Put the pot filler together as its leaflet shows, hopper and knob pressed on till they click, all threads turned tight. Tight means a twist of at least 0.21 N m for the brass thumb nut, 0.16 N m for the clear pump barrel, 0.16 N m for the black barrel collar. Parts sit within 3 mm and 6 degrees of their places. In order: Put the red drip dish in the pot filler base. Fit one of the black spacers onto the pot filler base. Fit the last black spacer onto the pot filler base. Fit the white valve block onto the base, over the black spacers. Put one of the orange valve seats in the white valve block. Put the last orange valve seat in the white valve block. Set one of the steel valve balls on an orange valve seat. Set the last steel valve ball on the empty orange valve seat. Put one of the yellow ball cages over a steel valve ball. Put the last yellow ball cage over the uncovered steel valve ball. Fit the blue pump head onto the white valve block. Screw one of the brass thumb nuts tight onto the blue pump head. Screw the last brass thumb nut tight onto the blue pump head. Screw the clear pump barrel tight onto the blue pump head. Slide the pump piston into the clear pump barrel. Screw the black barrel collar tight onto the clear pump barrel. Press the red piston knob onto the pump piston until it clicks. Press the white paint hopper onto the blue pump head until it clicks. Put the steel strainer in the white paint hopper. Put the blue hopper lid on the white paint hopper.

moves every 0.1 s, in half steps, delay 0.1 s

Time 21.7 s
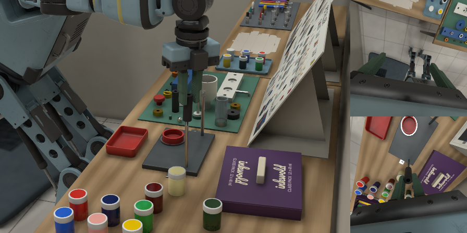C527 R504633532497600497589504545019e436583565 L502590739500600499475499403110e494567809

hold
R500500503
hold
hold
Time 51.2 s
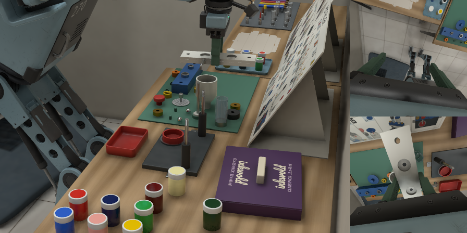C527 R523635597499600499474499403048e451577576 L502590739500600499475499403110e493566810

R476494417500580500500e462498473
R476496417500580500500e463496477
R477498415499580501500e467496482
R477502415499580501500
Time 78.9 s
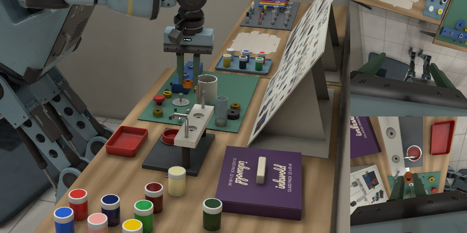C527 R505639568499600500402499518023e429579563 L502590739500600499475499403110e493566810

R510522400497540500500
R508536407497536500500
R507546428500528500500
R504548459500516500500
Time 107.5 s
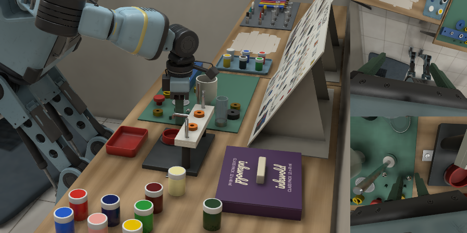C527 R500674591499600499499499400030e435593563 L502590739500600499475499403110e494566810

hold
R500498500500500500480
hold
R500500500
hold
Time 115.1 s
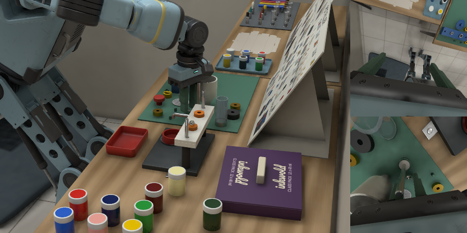C527 R507673604499600499429498430023e446589569 L502590739500600499475499403110e494566809

hold
R500500500500500500487
hold
hold
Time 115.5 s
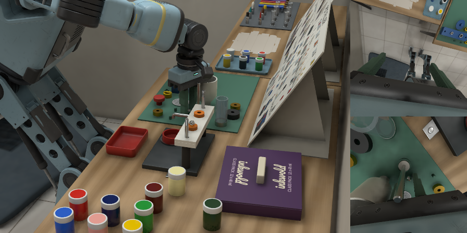C527 R507674604499600499429498430015e446590569 L502590739500600499475499403110e494566810

hold
R500496500
R500482500500500500497
R500464500500500500497
R499436501
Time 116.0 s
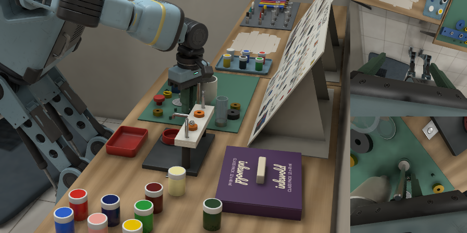C527 R507673604499600499429498430013e445589569 L502590739500600499475499403110e494566810

R500412497500502500497e482458496
R501400484500512500497e479454496
R503400472500526500497e475458494
R504412453500542500497
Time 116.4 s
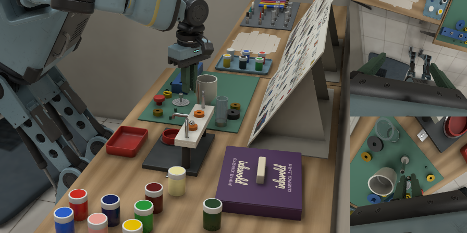C527 R507655603499600499426499433013e442582568 L502590739500600499475499403110e493566810

R508422438500554500497
R511438426501564501500
R512452419500570500500
R511468415499576501500
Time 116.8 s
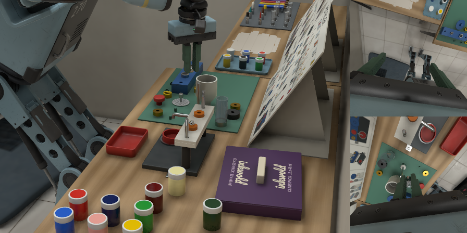C527 R508638591499600500406499465013e436576566 L502590739500600499475499403110e493566810

R511480412499578501500e493494499
R512500411500578500500e500498500
R512518414499576499500
R510544425497566500500
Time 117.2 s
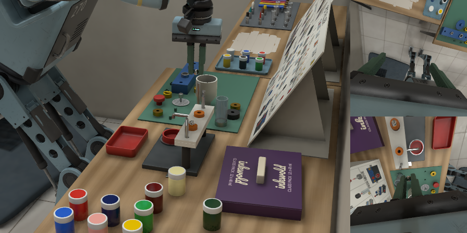C527 R510634572499600501402499522013e434575566 L502590739500600499475499403110e493566810

R507564442499552499500
R504566465500530500500
R501552484500514500497
R500528497500504500497
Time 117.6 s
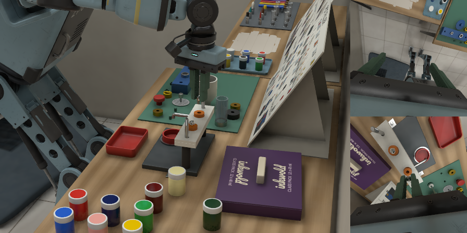C527 R511645559499600500418499557013e436581565 L502590739500600499475499403110e493566810

hold
R501500501499500499497
hold
hold
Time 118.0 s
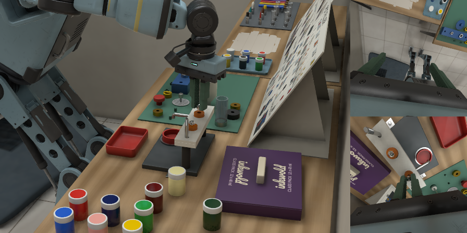C527 R511649559499600500419499559013e436582565 L502590739500600499475499403110e493566810

hold
R499504501
R499510501
R500512500
R500512500
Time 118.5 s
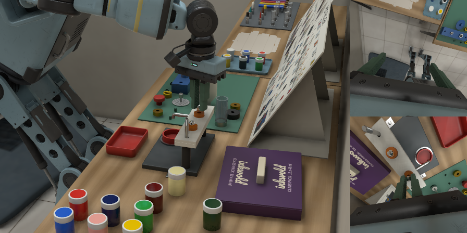C527 R511650559499600500419500559013e436583565 L502590739500600499475499403110e493566810

hold
hold
hold
R500500500501500501510
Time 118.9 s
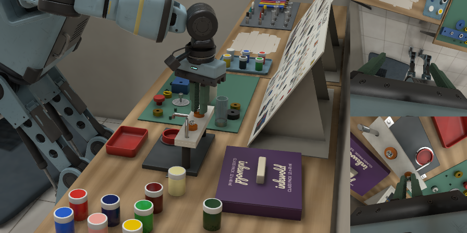C527 R511652559499600500419500559013e436583565 L502590739500600499475499403110e494566810

hold
R500500500500500500500
hold
hold
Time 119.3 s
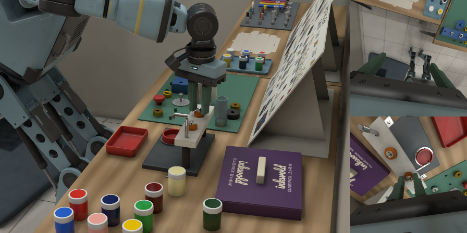C527 R511652559499600500419499559023e436583565 L502590739500600499475499403110e493566810

hold
R500478500
R499454504500498500500
R493436527500492500500
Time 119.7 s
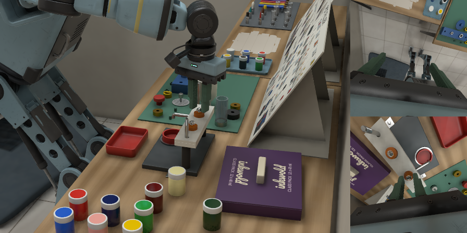C527 R511648559499600500419499559023e436583565 L502590739500600499475499403110e493566810

R486436554500486500500e480466500
R479454581500478500500e479470499
R472478599500472500518e480480497
R469498605500470500500e492486500
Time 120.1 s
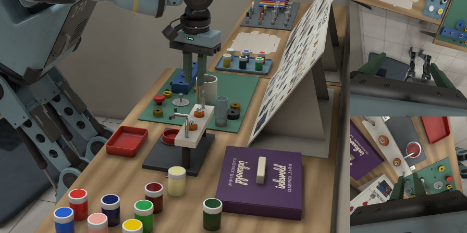C527 R508637573499600500412500548023e433577565 L502590739500600499475499403110e494566810

R469512605501470501500
R471522606501470501500
R471530606501470501500
R471538603500472500500
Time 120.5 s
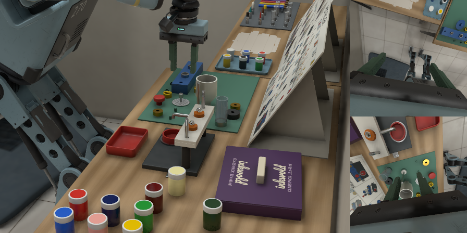C527 R502640595499600499404500527041e432575565 L502590739500600499475499403110e494566810

R471544600500472500500
R472550596501472501500e540502520
R473554592503474500500e544504524
R475562585503476500500
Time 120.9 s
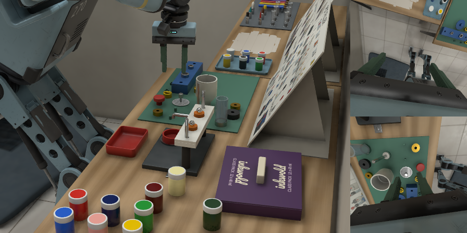C527 R496650616499600499400499507041e439575568 L502590739500600499475499403110e494566810

R479566572501480501500
R486560548500486500500
R493548527
R497526511500498500500
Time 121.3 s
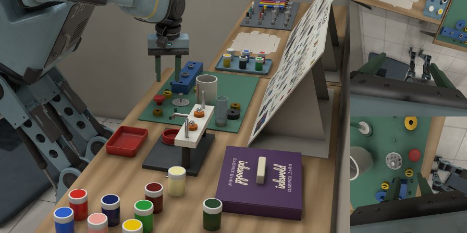C527 R493663630500600498400499494041e449579574 L502590739500600499475499403110e494566810

R499510501
hold
hold
hold
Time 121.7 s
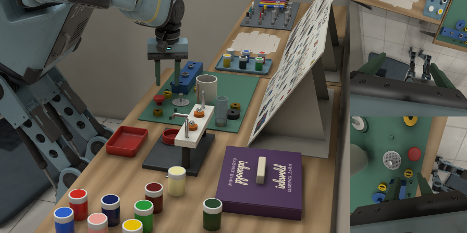C527 R493666630499600498400499493041e451581574 L502590739500600499475499403110e494566810

hold
R500516500
R500534500
R500542500
R500536500e510514504
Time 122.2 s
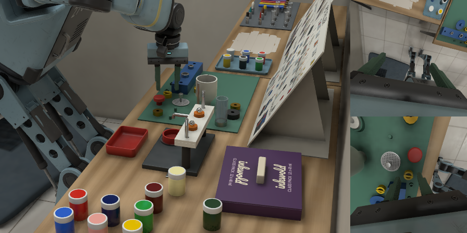C527 R493670630499600498400499493041e452583575 L502590739500600499475499403110e494566810

R500522500501500499500e504504504
Re501500501
hold
hold
R500498500500500500478
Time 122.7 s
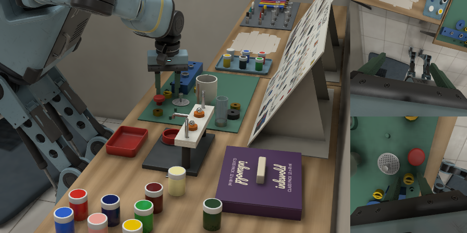C527 R493674630500600499400500493041e453585575 L502590739500600499475499403110e494566810

hold
hold
hold
R500498500
R500484500500500500494
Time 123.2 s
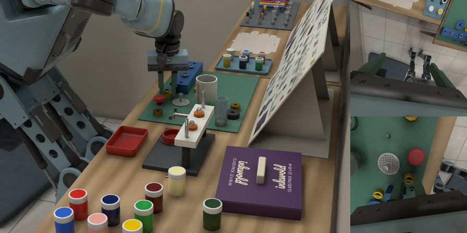C527 R493674630500600499400500493023e453585575 L502590739500600499475499403110e494566810

R500466497500502500500
R504448476500512500500
R507438450500524500500
R514440426500536500500
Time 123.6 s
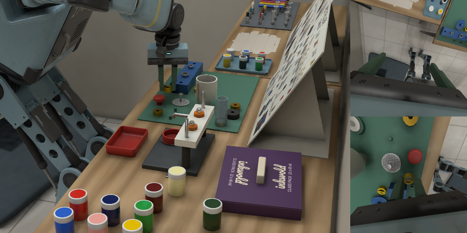C527 R493667628500600499400500497023e450582573 L502590739500600499475499403110e494566810

R517446412500542500500
R518454402500546500500e443486472
R518460400499550501500
R519466398499550501500
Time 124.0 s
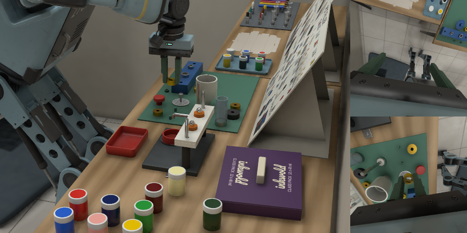C527 R496655610500600500404500526023e437578566 L502590739500600499475499403110e494566810

R519470395500550500500
R519472395500552500500
R519476395500552500500
R519478395497552500500e487498496
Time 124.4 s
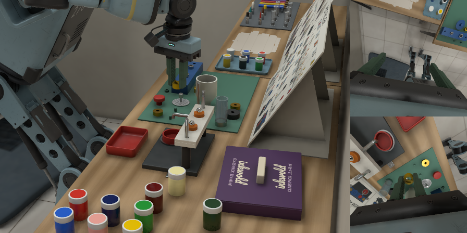C527 R499648588499600500421499561023e429579563 L502590739500600499475499403110e494566810

R519480392497552500500e494492500
R519484392499552499500
R519488392500552500500
R519496395499550501500
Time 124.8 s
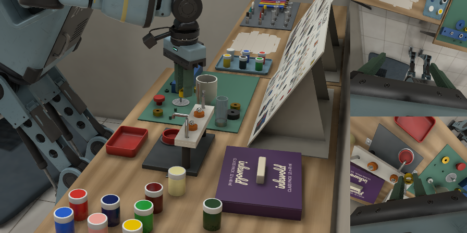C527 R503644565500600500450500586023e427579562 L502590739500600499475499403110e493566810

R518502402497546500500
R513512428499536499500
R508518455499524499500
R506514477
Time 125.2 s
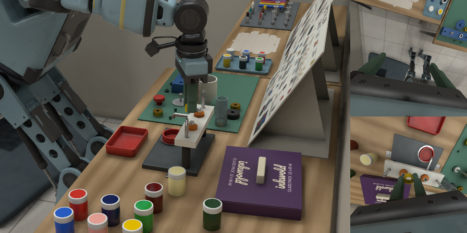C527 R506644545499600500481499598023e432581563 L502590739500600499475499403110e494566810

hold
R501500501500500500500
hold
hold
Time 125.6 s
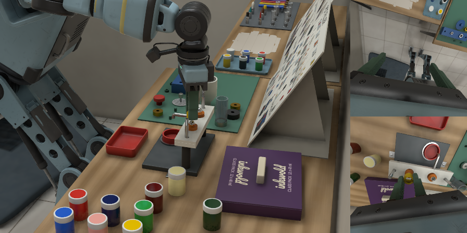C527 R506646543500600500486500599023e433582564 L502590739500600499475499403110e494566810

R500506500
R500514500
R500518500
R499516501
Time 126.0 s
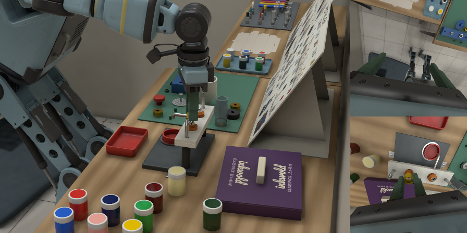C527 R506647543499600500486500599023e433583564 L502590739500600499475499403110e494566810

R500516500
R500516500
hold
hold
